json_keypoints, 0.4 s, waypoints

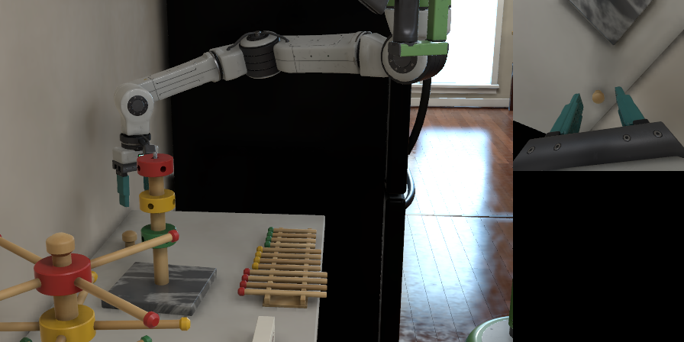R 916 -189 143, 3 -1 -100, 90 44 2, 56. Base. Camera 1017 1441 671, -22 -93 -28, -97 23 -1
{"arm": {"points": [913.0, -187.9, 262.8, 882.4, -205.8, 142.0, 950.3, -172.3, 143.6]}, "base": [0.0, 0.0, 0.000]}

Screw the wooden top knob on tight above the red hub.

{"arm": {"points": [914.5, -225.3, 175.5, 901.8, -269.1, 58.2, 960.0, -220.6, 58.2]}, "base": [-0.1, 0.0, 0.000]}
